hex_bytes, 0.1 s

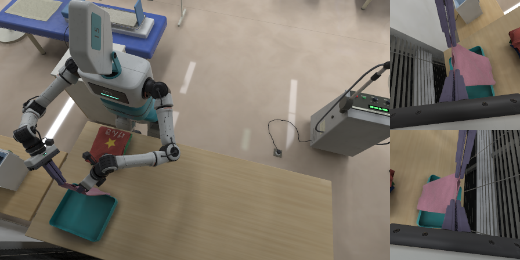R -587 1034 255, 38 73 -58, -26 -52 -82, 3. L -494 1037 221, -66 71 -24, 26 52 81, 3. Base. Camera 2100, 2 89 46, 100 -2 0

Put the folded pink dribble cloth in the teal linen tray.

7B68508747CC7FF7EDFFF7B47A887382B7FD811FFF800800800
